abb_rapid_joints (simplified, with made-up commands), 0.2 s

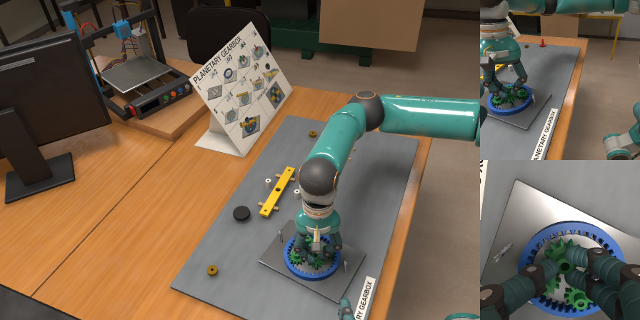R joints 106 45 -61 100 85 -99 73, 500 -46 813, 0 1 -100, 100 7 0, 5, tips 0 -10 145, 12 12 146, -12 11 146. L joints 42 45 26 125 -58 89 -129, 374 170 958, -4 -96 -26, -100 5 -5, 126, tips 0 75 145, 12 -74 147, -12 -74 147. Torso joints 336. Base. Camera 474 504 1575, 22 -73 -65, -97 -20 -12
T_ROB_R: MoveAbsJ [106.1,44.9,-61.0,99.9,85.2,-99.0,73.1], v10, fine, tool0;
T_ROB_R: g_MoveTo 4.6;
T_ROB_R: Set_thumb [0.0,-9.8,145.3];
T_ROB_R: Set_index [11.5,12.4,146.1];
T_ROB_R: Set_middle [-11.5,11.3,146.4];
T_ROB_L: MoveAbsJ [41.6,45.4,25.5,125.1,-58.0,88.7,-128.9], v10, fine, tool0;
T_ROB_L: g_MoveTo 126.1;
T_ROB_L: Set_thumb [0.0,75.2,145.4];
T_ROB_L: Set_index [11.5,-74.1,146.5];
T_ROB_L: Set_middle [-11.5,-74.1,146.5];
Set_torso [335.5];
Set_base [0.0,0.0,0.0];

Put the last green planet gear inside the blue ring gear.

T_ROB_R: MoveAbsJ [106.1,44.9,-61.3,100.6,84.3,-99.1,74.7], v20, fine, tool0;
T_ROB_R: g_MoveTo 0.0;
T_ROB_R: Set_thumb [0.0,-2.5,142.3];
T_ROB_R: Set_index [11.5,6.9,144.1];
T_ROB_R: Set_middle [-11.5,5.5,144.2];
Set_base [-0.1,-0.2,0.0];
